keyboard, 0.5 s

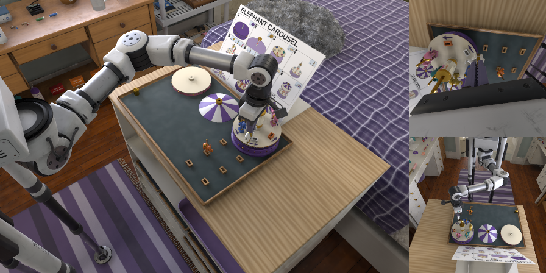R 144 700 585, -1 100 0, -57 -1 -82, 3. Base. Camera 858, 0 79 62, 100 0 0

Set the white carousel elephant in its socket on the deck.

> d8 r8 w7 e21 x3
